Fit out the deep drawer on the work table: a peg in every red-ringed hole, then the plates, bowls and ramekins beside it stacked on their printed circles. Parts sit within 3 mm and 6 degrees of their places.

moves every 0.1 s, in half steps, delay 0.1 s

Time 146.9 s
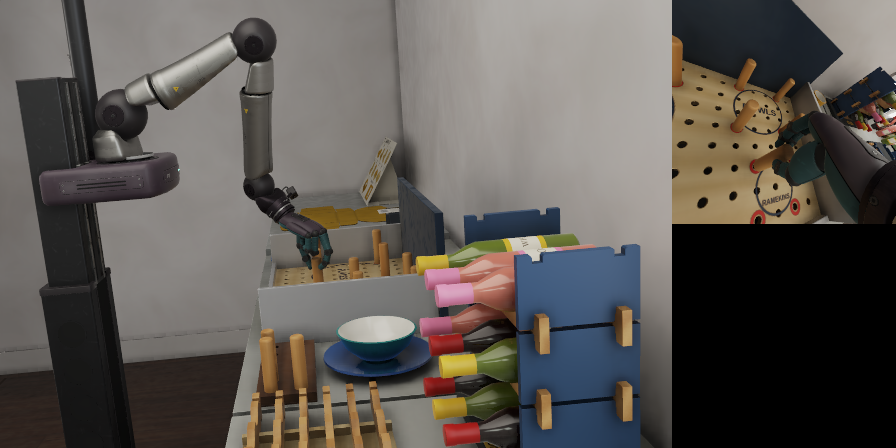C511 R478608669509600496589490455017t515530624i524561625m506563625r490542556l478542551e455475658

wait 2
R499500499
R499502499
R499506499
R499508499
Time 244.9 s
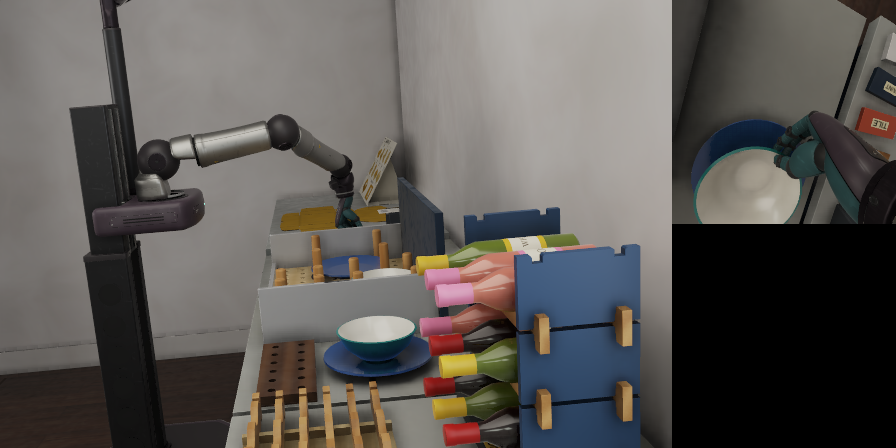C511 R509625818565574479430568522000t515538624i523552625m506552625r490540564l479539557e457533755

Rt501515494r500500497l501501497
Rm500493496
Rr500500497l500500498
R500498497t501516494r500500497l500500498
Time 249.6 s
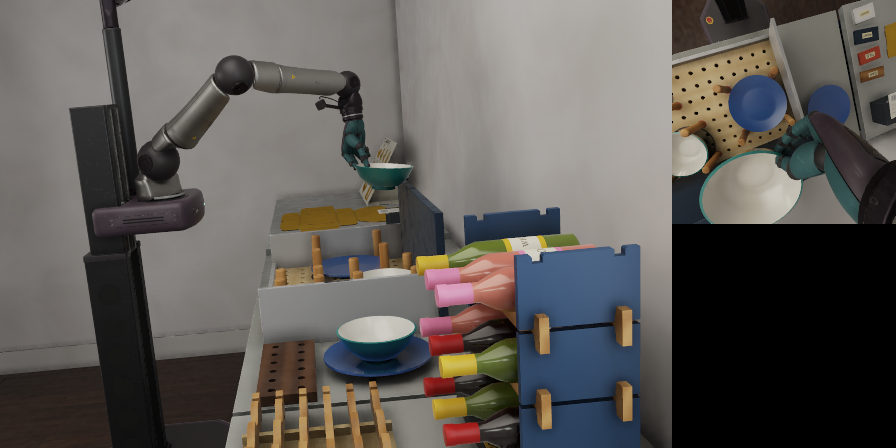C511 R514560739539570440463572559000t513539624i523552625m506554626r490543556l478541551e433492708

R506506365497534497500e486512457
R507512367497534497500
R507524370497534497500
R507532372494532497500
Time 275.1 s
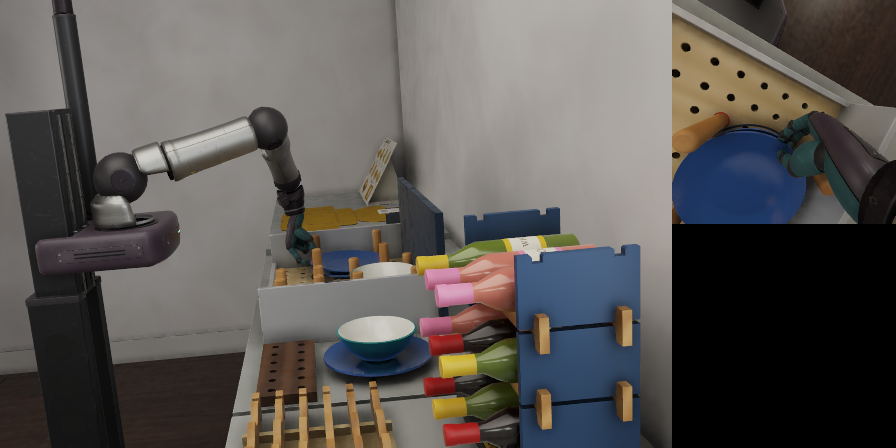C511 R475622742570571488430571512006t514545621i524567625m505566625r490543556l478541551e455525671

Ri500501500
R492496500m500501500
R483494501
R476484502
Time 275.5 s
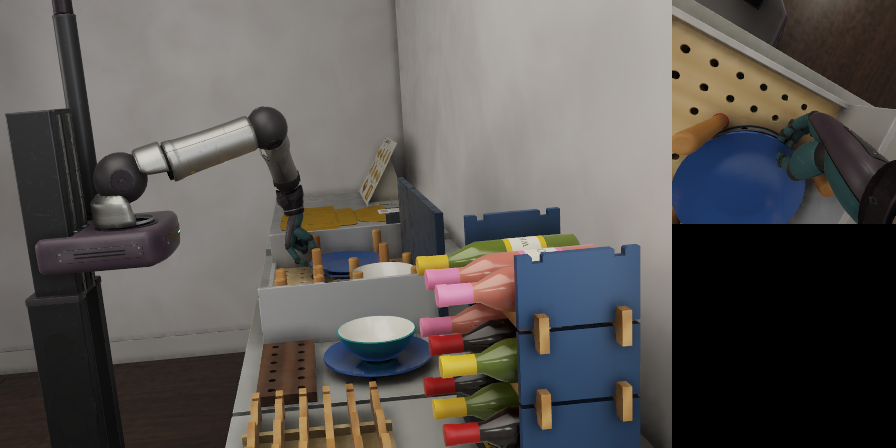C511 R473621743570571488430571512010t514543621i525568625m505568625r490543556l478541551e455524671

R477456501
R486426500i500499499m500498499
R493400499t500493502i500497500m501496500r500498503l500499503
R497388497t500490502i500496500r500497504e487442479
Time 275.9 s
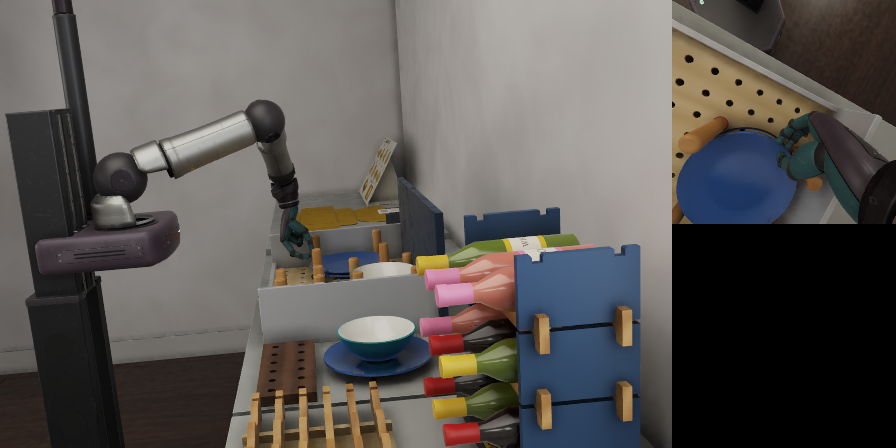C511 R471610743570571488430571512011t514539622i525566625m506565625r490542558l478541552e454518670

R499394499t500490502r500498506l501498506e487450479
R497412497t500493501i499498500e490462482
R497442497t501496501l500500503
Rr500500502l500500502
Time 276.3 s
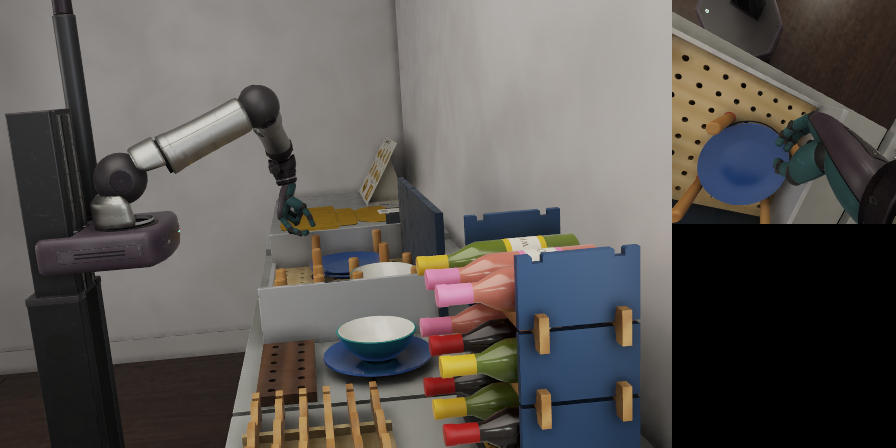C511 R471597743570571488430571512018t515531624i524564625m506564625r490540562l478539557e452510667

R499488499r500500502
Rr500500502l501500502
Rr500500502
Rr500500502
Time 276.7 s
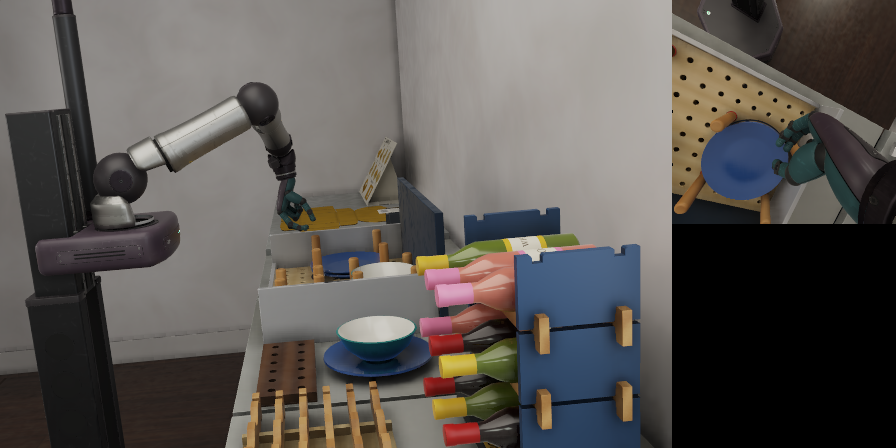C511 R471596743570571488430571512019t515530624i524564625m506564625r490540565l479539559e452510667

R499498483t500498500i500502500m500502500
R503498459500502500500
R506498426500504500500
R509498394501506501500e504472414
R510498372501508501500e501468394
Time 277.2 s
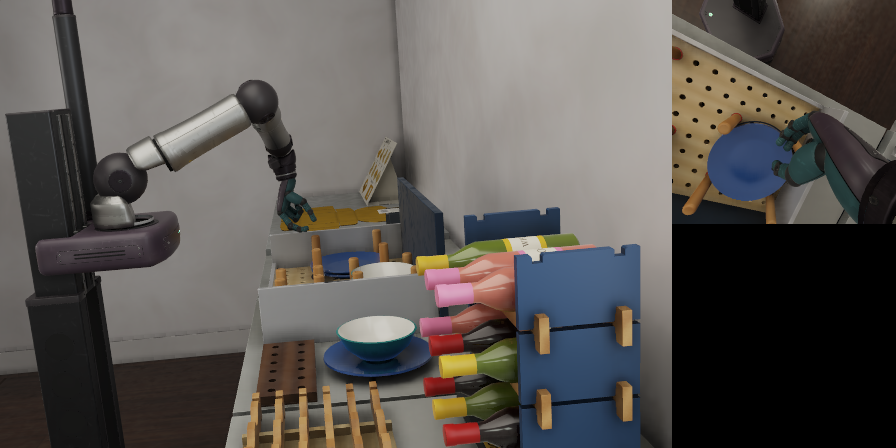C511 R472596736570571487430571512022t515528624i524565625m506565625r490540566l479540559e452507659

R512498361501510501500e495466386
R512498355500510500500e488466382
R514498354500510500500e481468380
R512498352499510501500e474470382
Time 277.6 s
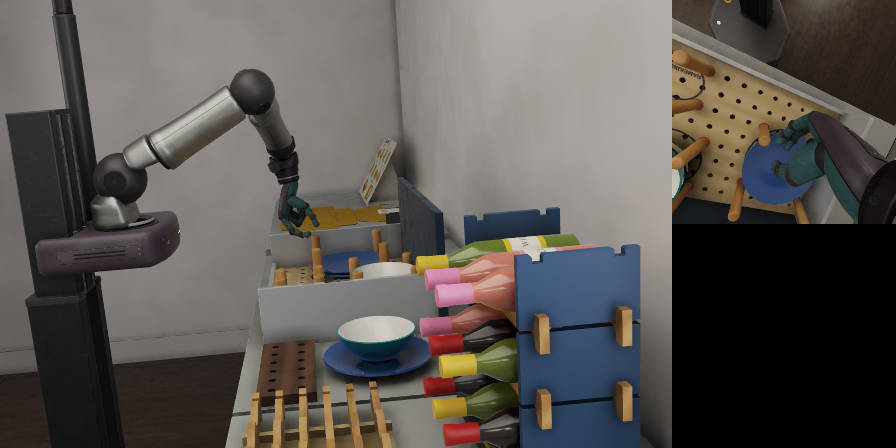C511 R474596711569571484431570517023t515528624i524566625m506565625r490540566l479540559e451501639

R512498352499510501500e465472382
R512500352499510501500e458472387
R512500352501508501500e451478386
R512498352501508501500e445480389
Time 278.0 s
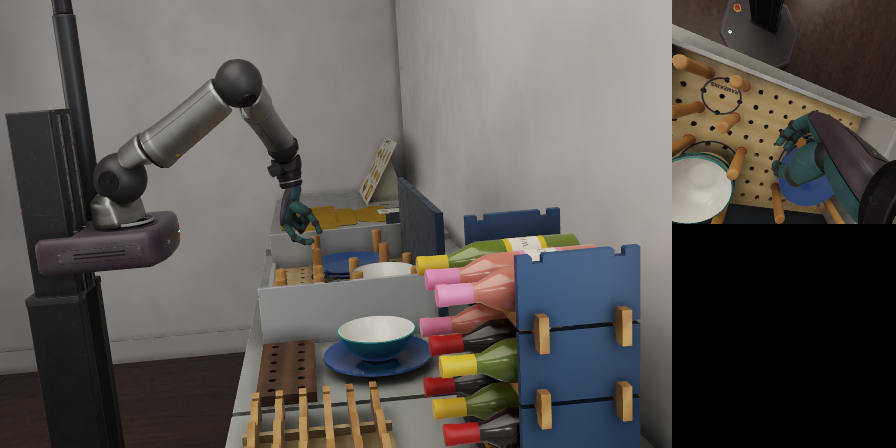C511 R477596690567571481431570520023t515528624i524566625m506565625r490540566l479540559e445496621

R512498352501508501500e440482394
R512498352499510501500e436486399
R512500352499510501500
R512500352499510501500
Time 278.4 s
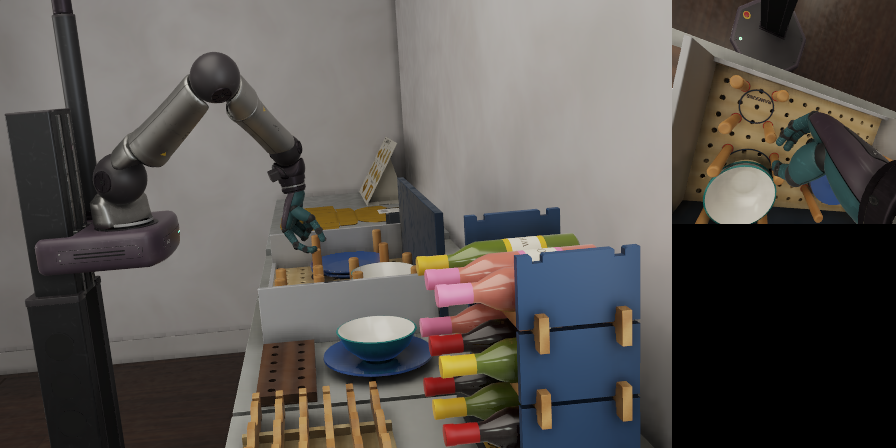C511 R479596667566572478432569523023t515528624i524566625m506565625r490540566l479540559e435494603

R512500352500510500500e426496415
R514498354500510500500e427500420
R515498352500510500500e427504426
R514498354499510501500e428506433
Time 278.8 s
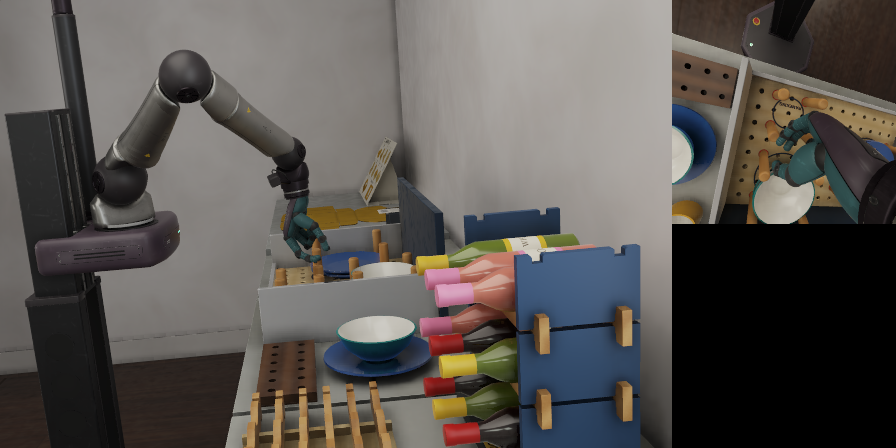C511 R482596643564572475433569527023t515528624i524566625m506565625r490540566l479540559e423493590

R512500352499510501500e431510439
R511508354499508501500e437516444
R512518355500508500500e445524448
R513538367500508500500e462534453
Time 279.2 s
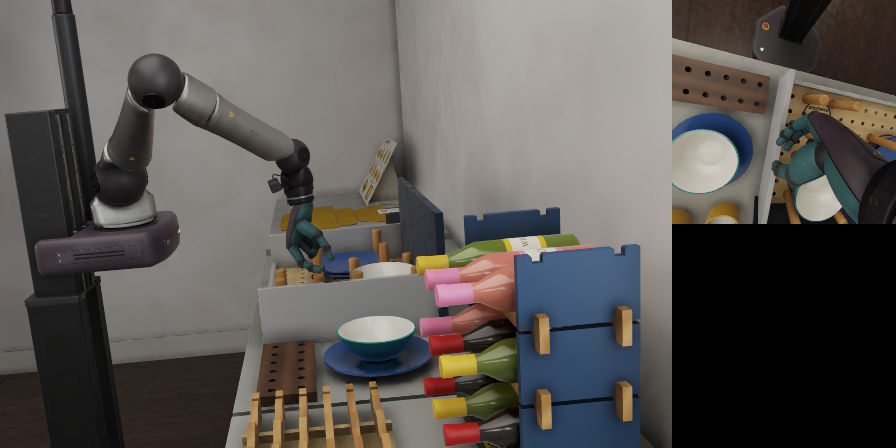C511 R484597619562573471434568530023t515528624i524566625m506565625r490540566l479540559e412496580

R510564384500508500500e482548458
R507580413e502552466
R503582448500504500500e513550477
R499564475e517538485
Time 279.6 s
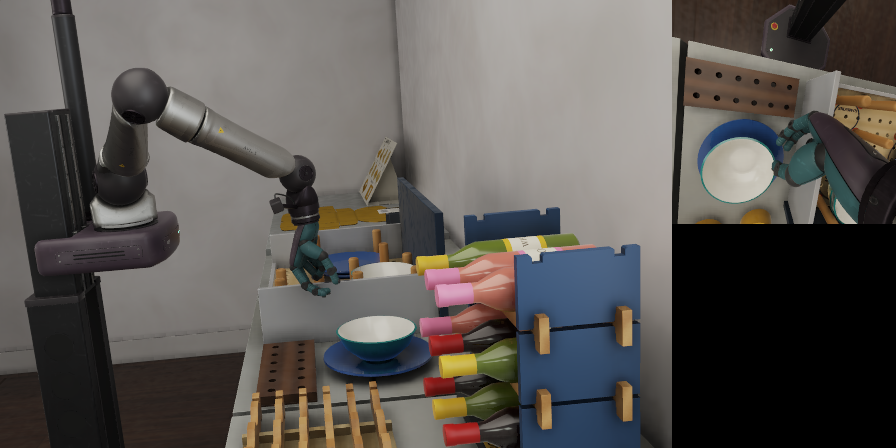C511 R486607601561573469435568533023t515528624i524566625m506565625r490540566l479540559e411504574

R497538492
hold
R497504500
hold
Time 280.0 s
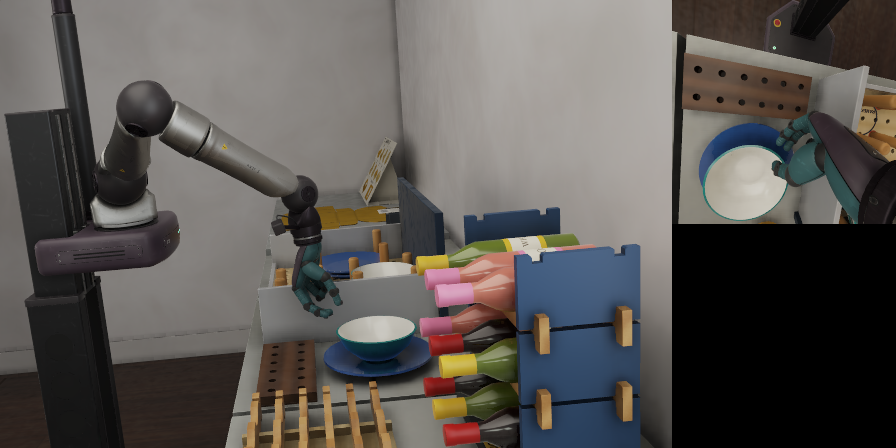C511 R486613599561573469435568534023t515528624i524566625m506565625r490540566l479540559e412506573

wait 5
R499498504
hold
hold
hold
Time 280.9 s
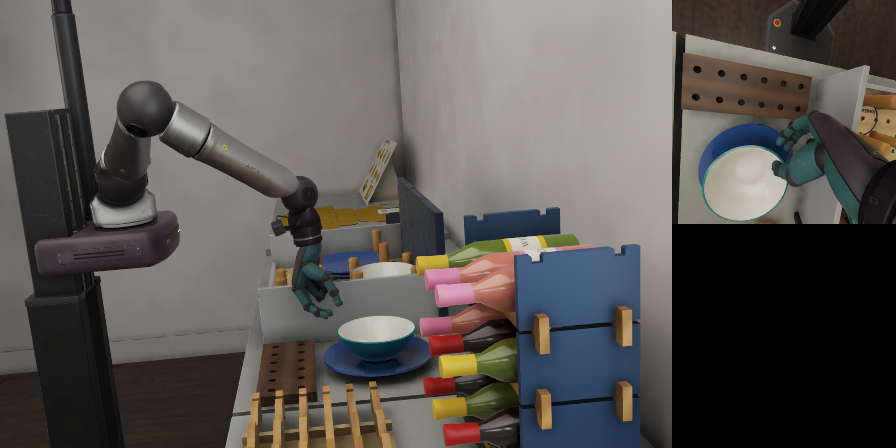C511 R487613599561573469435568534023t515528624i524566625m506565625r490540566l479540559e412506573

hold
R503518500
R507536498
R517548494
R522550488
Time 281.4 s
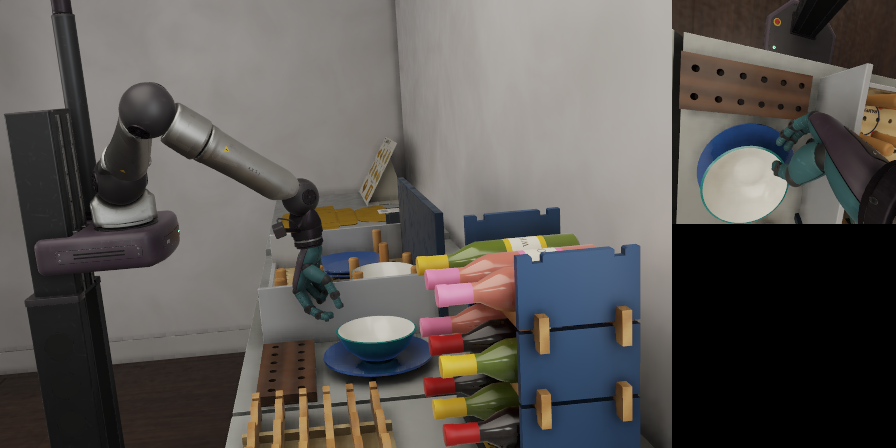C511 R487616599561573469435568534023t515528624i524566625m506565625r490540566l479540559e415509573

R522544488
R517536491
R510522495e511524497
hold
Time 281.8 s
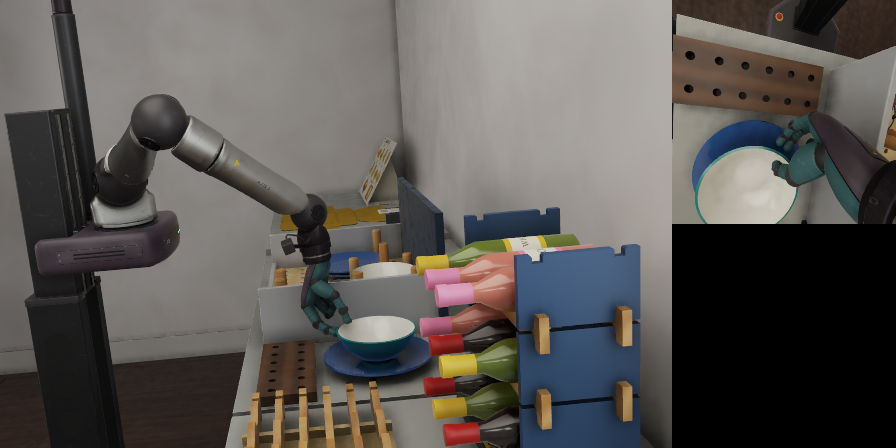C511 R491624597561573469435568534023t515528624i524566625m506565625r490540566l479540559e418514573

hold
hold
hold
Rt500505500i500496500m500495500
R499500501
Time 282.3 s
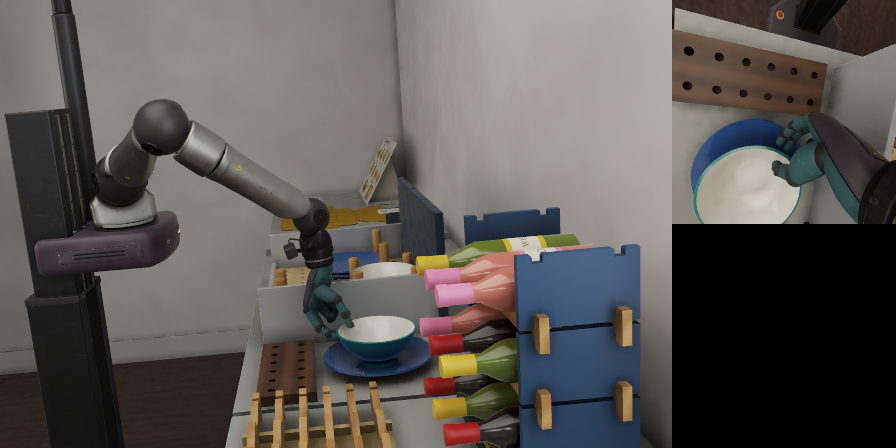C511 R491625597561573469435568534021t515529624i524565625m506565625r490540566l479540559e418515573

Ri500496500m500495500
Rt500504500i500496500m500495500
Ri500496500m500495500
Rt500504500i500496500m500495500
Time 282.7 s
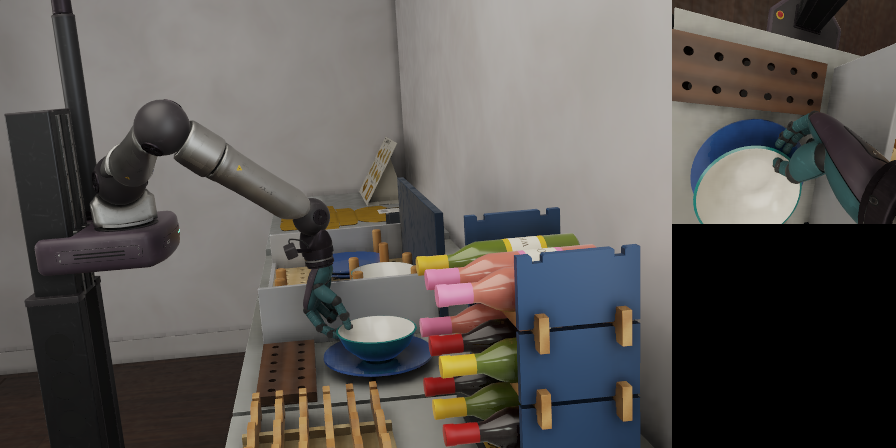C511 R492625597561573469435568534011t515534624i524560625m506558625r490540566l479540559e418515573

Rt500504500i500495500m500495500
Rt500504500i500495500m500495500
Rt500499500i500495500m500496500
Rt500501500i500496500m500499499
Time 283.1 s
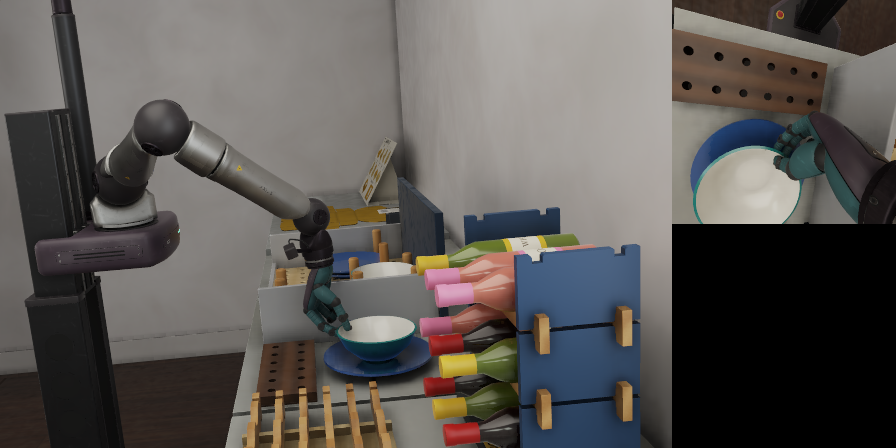C511 R492625597561573469435568534003t515536625i524555626m506554626r490540566l479540559e418515573

Rt501510496i499497498m500496497r500500499l500500499
Rt502520493i498494497m499492496r500500497l500500497
Rt502525490i497491496m499490495
R497498500t502523491i498490496r500500497
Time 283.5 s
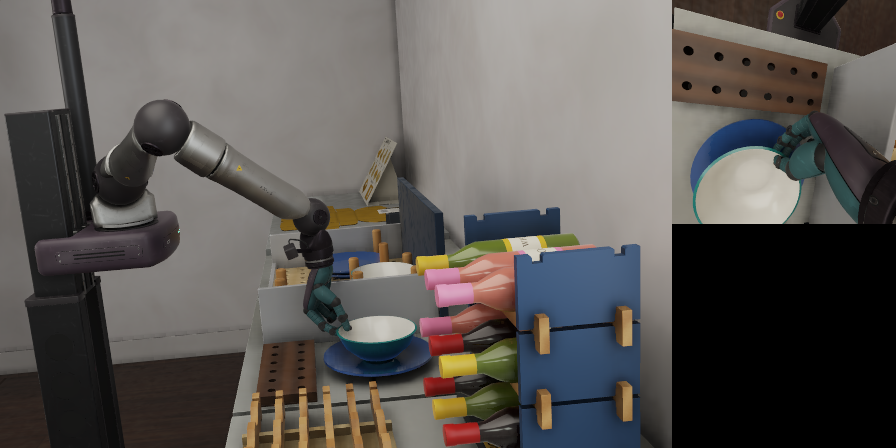C511 R492625597561573469435568534000t515538624i523554625m506552625r490540564l479540558e419515573

Rr500500497l501501498
R499500499l501501498
Rr500500497l501501498
Rr500500497l500500498
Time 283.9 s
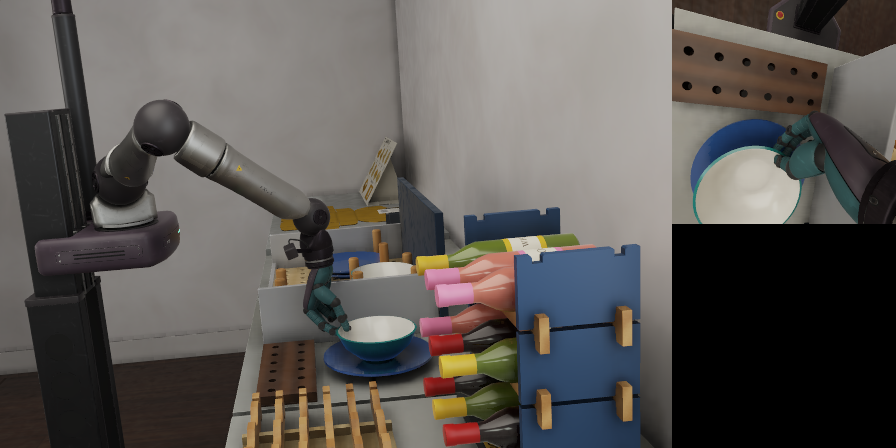C511 R492625597560573469435568534000t515538624i524553625m506552625r490540561l479540555e418515573

hold
Rr500501497l500500498
R499498501
hold
R499496501r499501499l500501499
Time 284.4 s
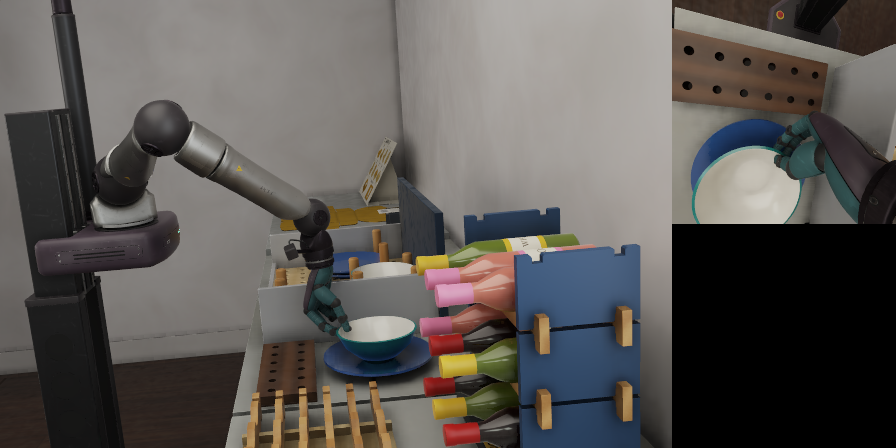C511 R492625596561573469435568534000t515538624i524553625m506552625r490541557l479541552e418515573

hold
R499486501
R499468501r500502499
R499442501
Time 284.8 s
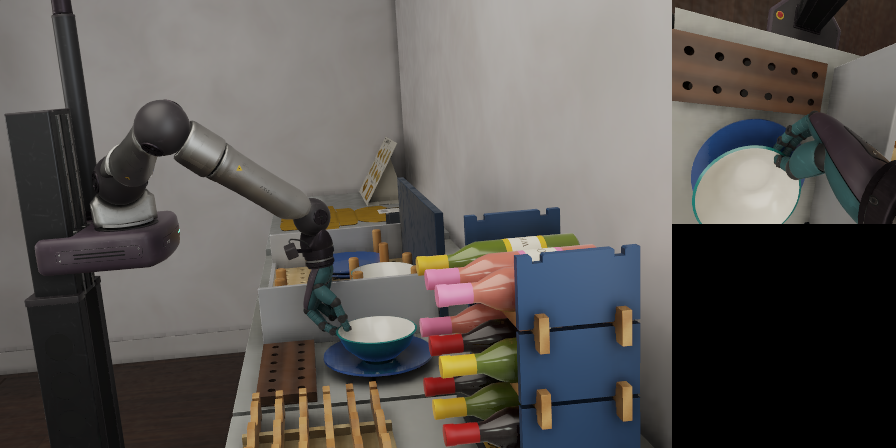C511 R492624597560573469435568534000t515538624i524553625m506553625r490542556l478542551e418514573

R499420501e473456505
R497402500e466448507
R497388500e462444508
R497382500e459442511
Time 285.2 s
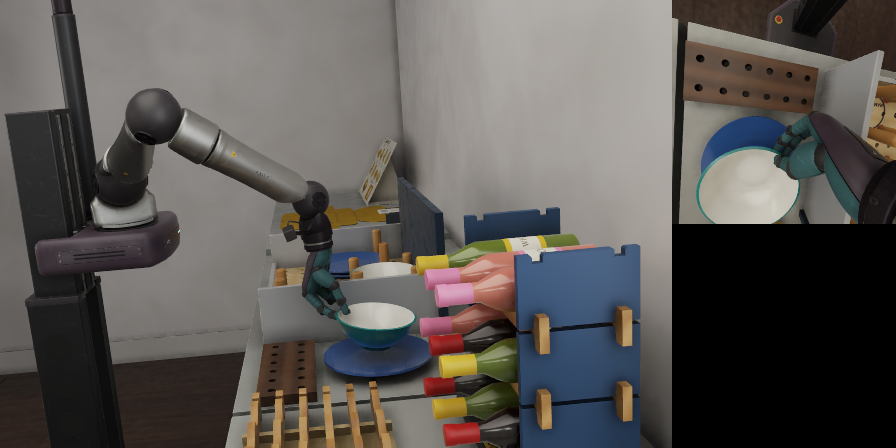C511 R492609597560574469435568534001t515538624i524553625m506553625r490543556l478542551e413507574

R499382501e462444514
R499392501e467450515
R499410501e474460514
R499436501
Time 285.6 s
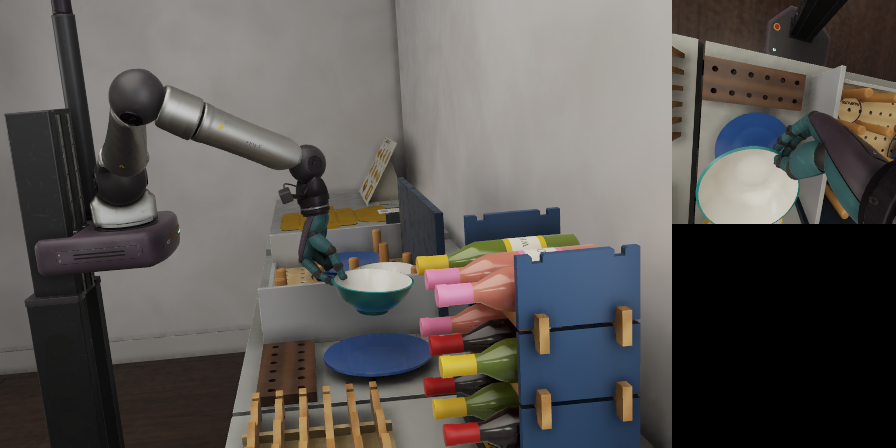C511 R492594597560574469435568534000t515538624i524553625m506553625r490543556l478542551e407498575

R499462501
hold
hold
hold
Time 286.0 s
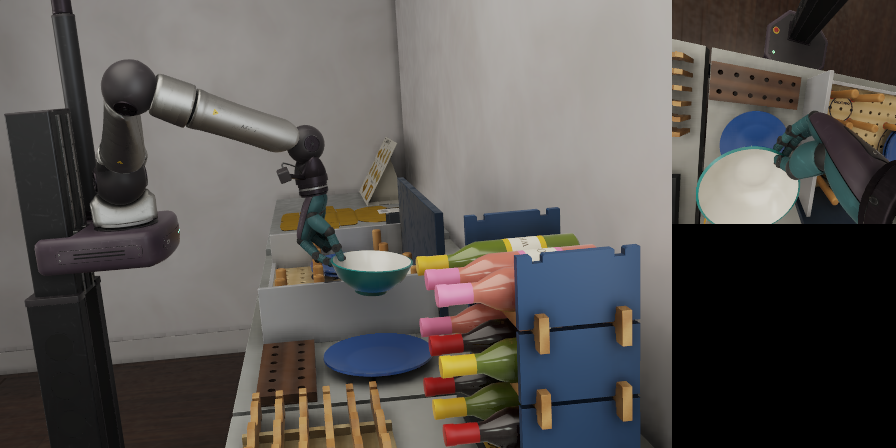C511 R492588597560574469435568534001t515538624i524553625m506553625r490543556l478542551e406496576

hold
R504498523497506497500
R510498548497512497500
R520498581498520496500
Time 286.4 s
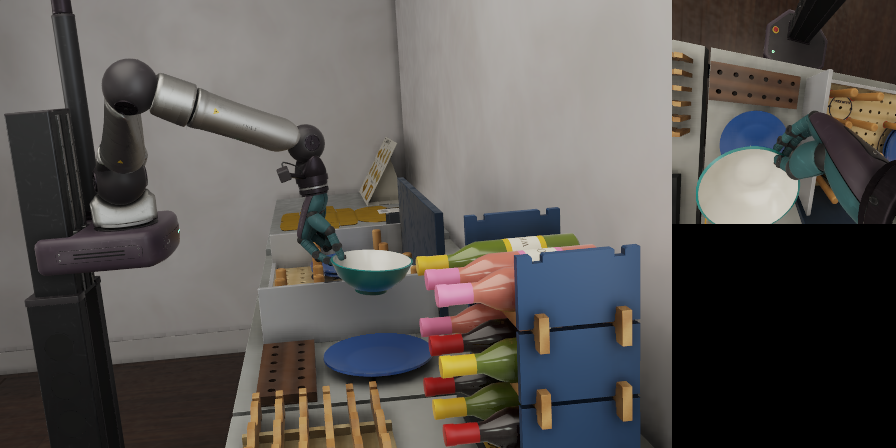C511 R493588600559573466436568536001t515538624i524553625m506553625r490543556l478542551e407496578

R525498605498526496500e567490549
R527498621498530496500e578492560
R530496629497534494500e586494569
R533496635497534494500
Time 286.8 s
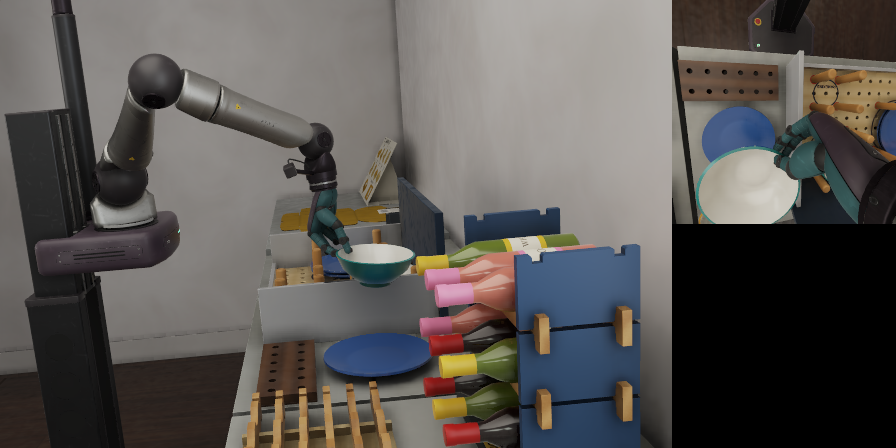C511 R497588616555572458443569544001t515538624i524553625m506553625r490543556l478542551e419494586

R533498638497534494500
R533498638497534494500
R533498638497536494500
R531500636498536496500e581520598
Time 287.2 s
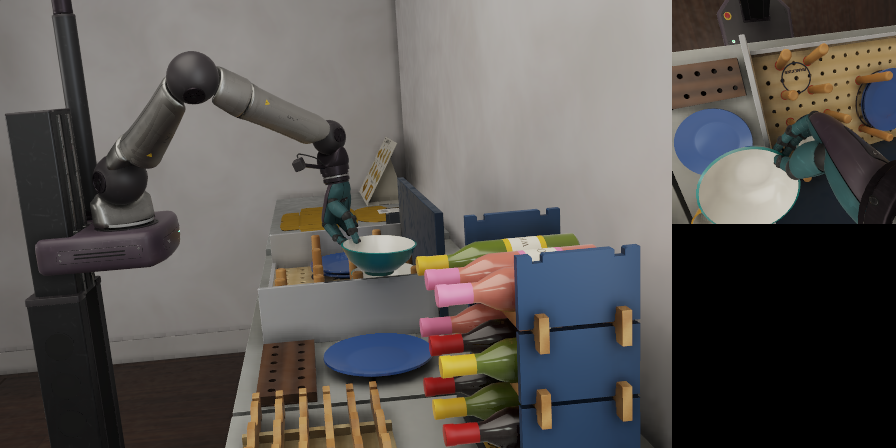C511 R502588638547570446454571553001t515538624i524553625m506553625r490543556l478542551e433494601

R531504636498536496500e578530601
R533508635496534496500e576536606
R533512635496534496500
R533520635496534496500
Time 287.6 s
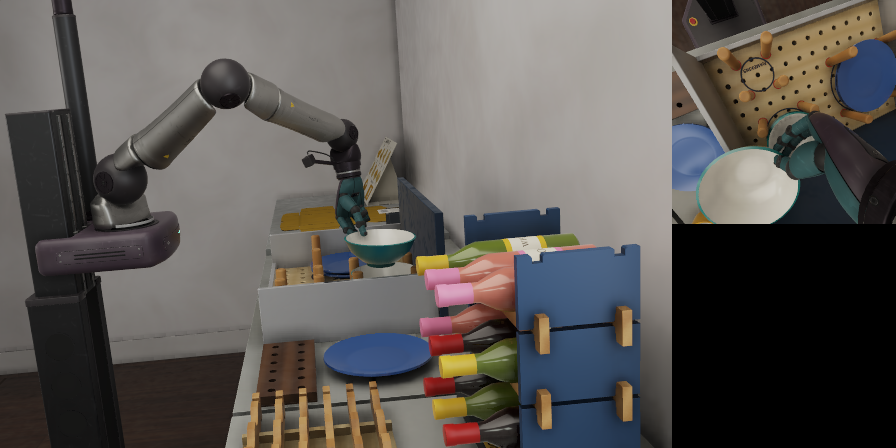C511 R508589662534569436468573561000t515538624i524553625m506553625r490543556l478542551e445499618

R531530631496532496500
R528544617497530497500
R523554598497524497500e544568596
R516558567497518497500
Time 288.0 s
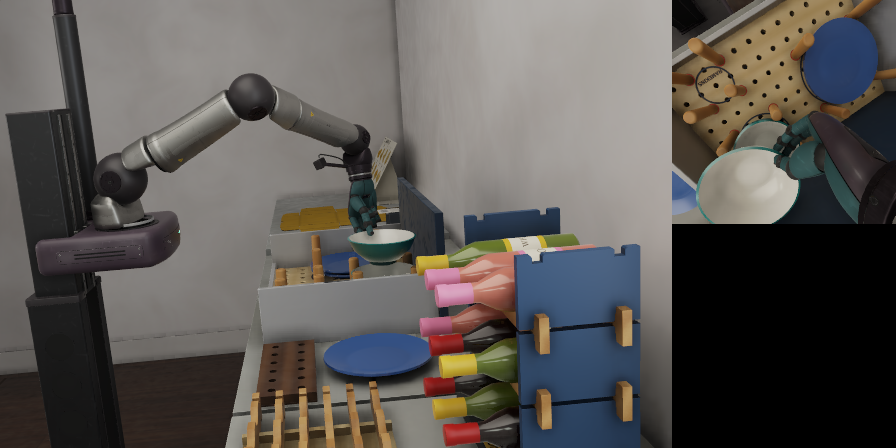C511 R512596679525568431478574564001t515538624i524553625m506553625r490543556l478542551e454508636

R508554538
R503538517
hold
hold
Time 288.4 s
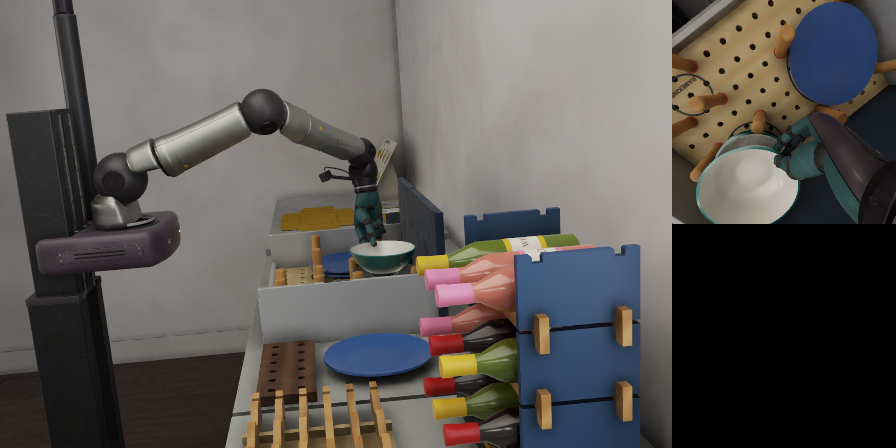C511 R513603685522567429481574565001t515538624i524553625m506553625r490543556l478542551e457514642

hold
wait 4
R497496497
R497496494
hold
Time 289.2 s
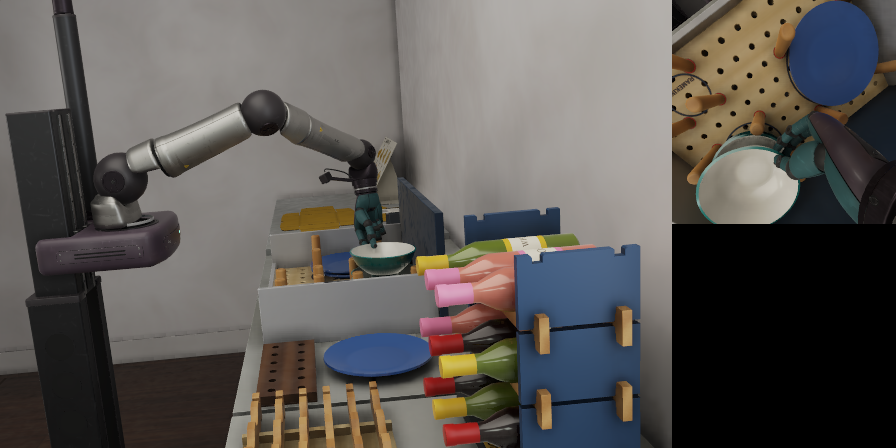C511 R513603684523567429481574565001t515538624i524553625m506553625r490543556l478542551e457514642

hold
hold
hold
R496512499499502499500
R494528497
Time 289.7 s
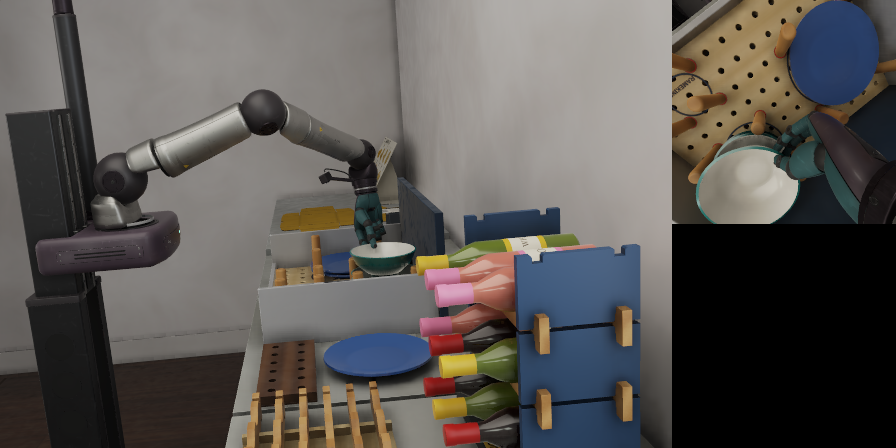C511 R513604684523567429482574565000t515538624i524553625m506553625r490543556l478542551e457514641

R496536496503502500500
R497532494506502500500
R498520493506500500500
R498508496
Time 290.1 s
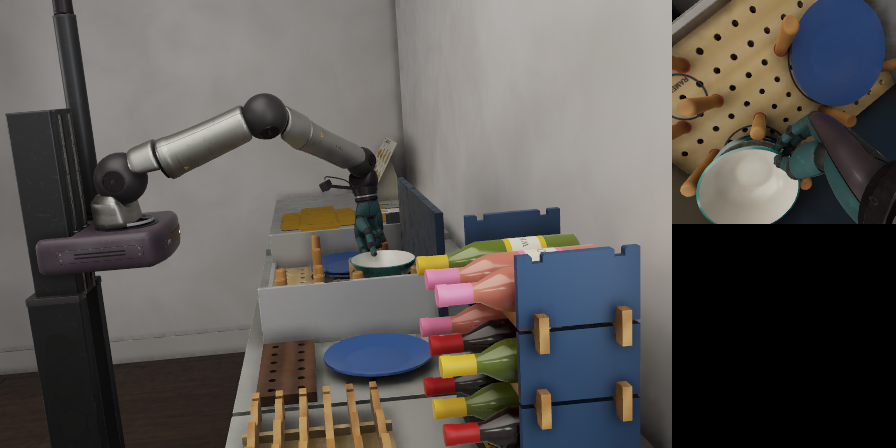C511 R513609683522569431482572567001t515537624i524553625m506553625r490543556l478542551e458517640

hold
R499498499500500500500
hold
R499496499i497490495
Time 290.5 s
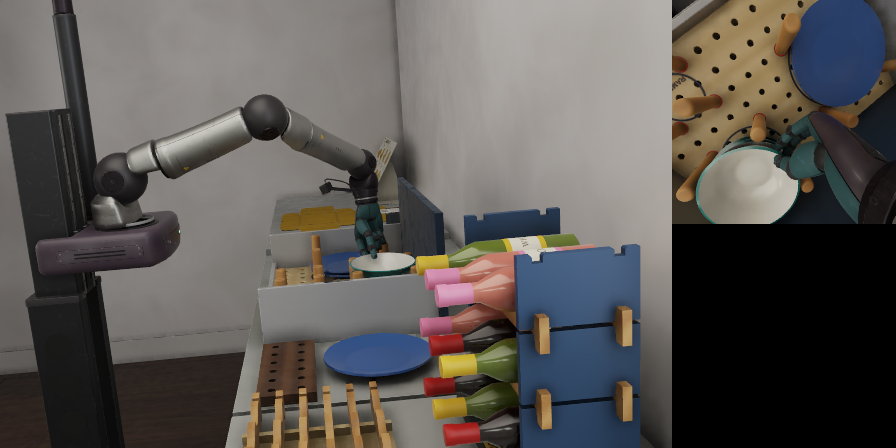C511 R513610683522570432482572567001t515538624i524553625m506553625r490543556l478542551e458517640

hold
hold
R499496499500500500500t501512496i499495498m500495498
Rt500499500i501500500m500499500
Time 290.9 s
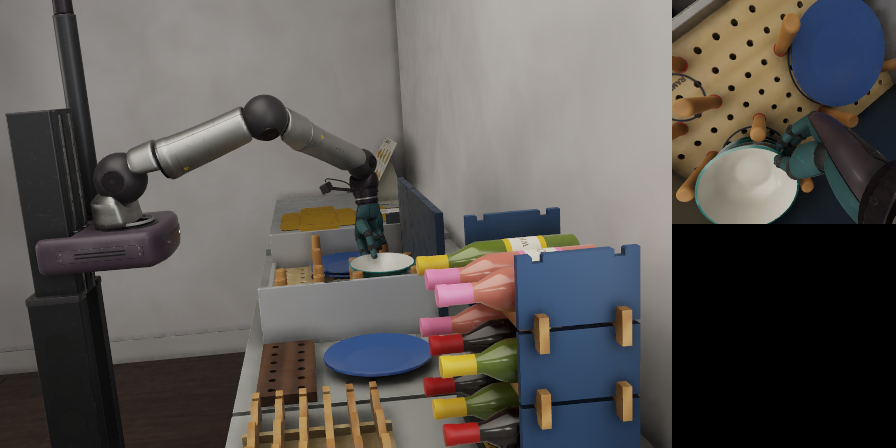C511 R513610684522570432482572567001t515537624i523553625m506553625r490543556l478542551e458517640

R499496499t500498500i500502500m500502500
R497494500t500496500i500504500m500504500
R495482506t500495499i500507500m500509499r500499502l500499502
R493466510i500507500m500508499r500498505l500498504
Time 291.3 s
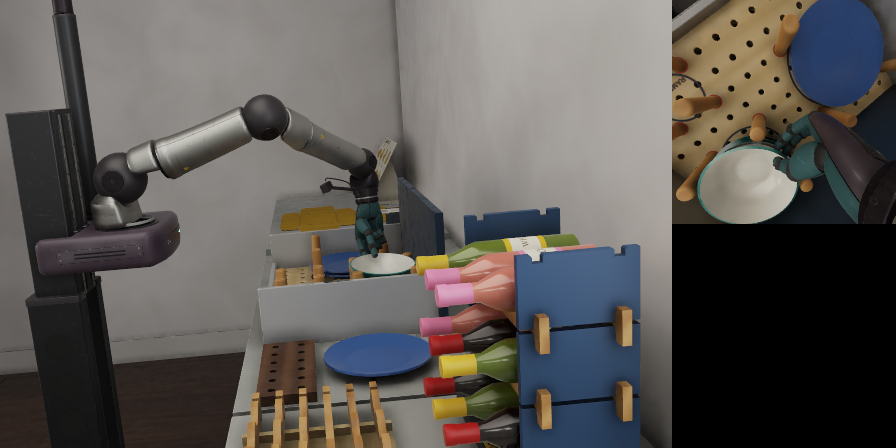C511 R513608684522570432482572567013t515532624i524560625m506560625r490543557l478541552e458517640

R492442512t500499500i500506500m500504500r500499504l500499503
R495424509r500498506l501498503e489470498
R496418504i500500501r500499505l501498503
R497426500i500498500
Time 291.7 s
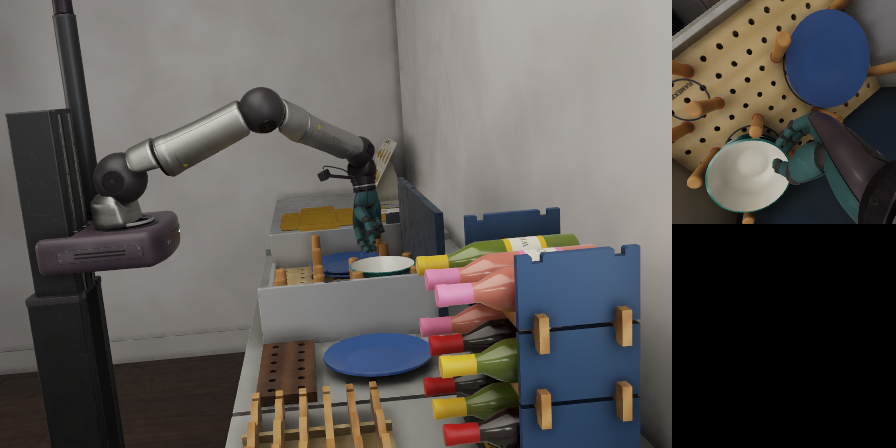C511 R512599686522570432482572567017t515532624i524564625m506562626r490540563l479539556e456512640

R499448499r500500502l500500502
Rr500500502
Rl500501501
Rl500501501
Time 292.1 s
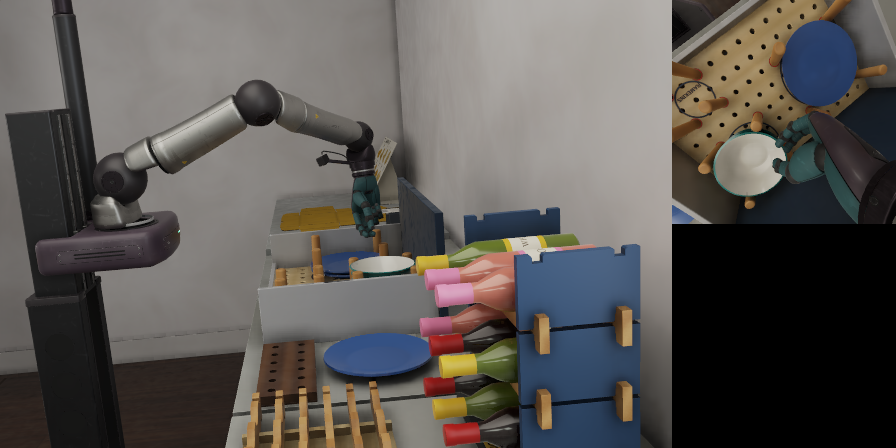C511 R512592686522570432482572567015t515532624i524562625m506562626r490540566l478539558e455509640

hold
hold
R491498492507502501500t500505500i500496500m500495500
R485496483516502504500
R478496474526504508500t500505500i500496500m500494500
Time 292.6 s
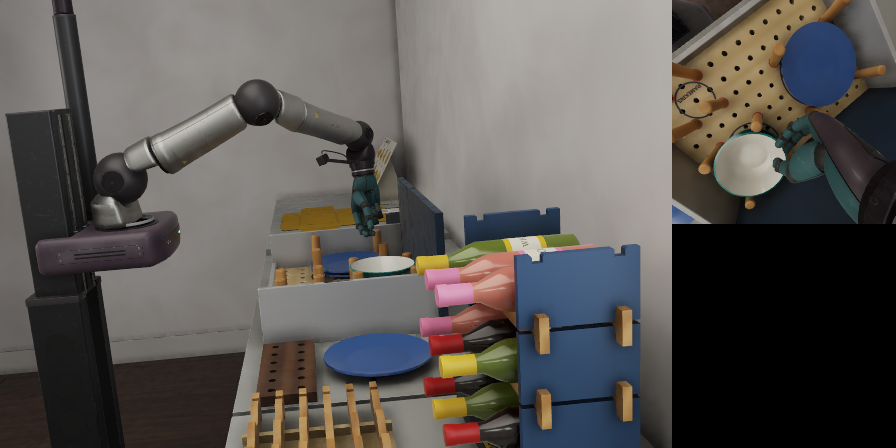C511 R511592685521572434482569570009t515535625i524559625m506559626r490540566l478539559e454508637

R472496466534504510500t500505500i500496500m500494500
R469496463539506511500t500505500i500496500m500494500
R465496462541506511500t500505500i500496500m500495499
R463496460544506511500i500495500e474516388
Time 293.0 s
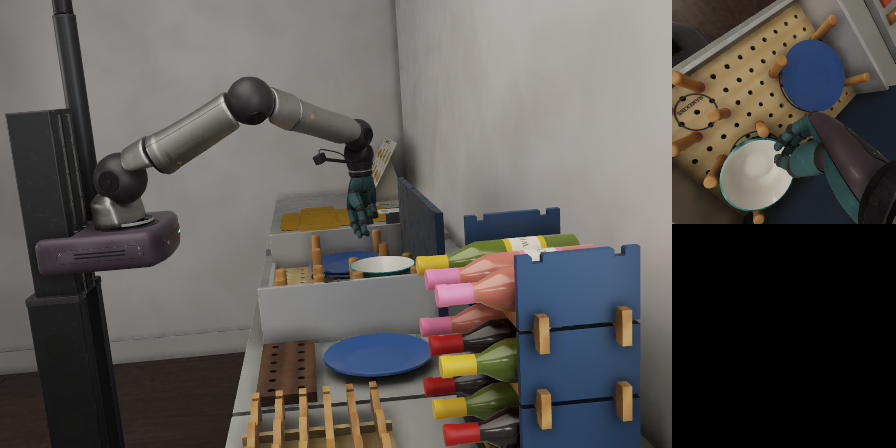C511 R506592680514586451480551584000t515541625i524554625m506552625r490540566l478539559e451507623

R465498459544506511500i500498500e469526386
R463500457544506511500t500506498i499499499m500497499r500500499e467532389
R465500459543508510500t501511496i498497498m500494498r500500497l501500498e463538394
R465502459543508510500t501515494i498495497m500493496
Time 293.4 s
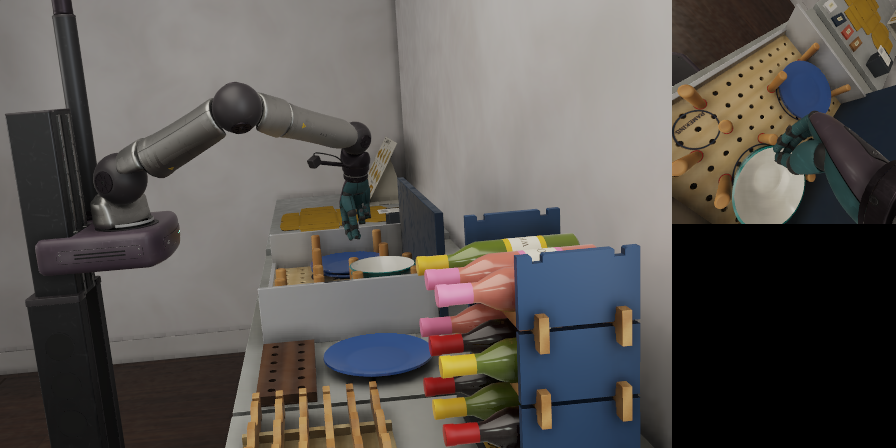C511 R501593675507595470480531593000t515543624i523553625m506551625r490540565l478539559e446511605

R463504460543508510500t500506498i500498499m500497498r500500497l501501497
R466508460543506510500t500503499i500499500m500498499r500500497
R466514463541506509500i500499500r500500497l500500498
R472520468536506506500r500501498l500500498
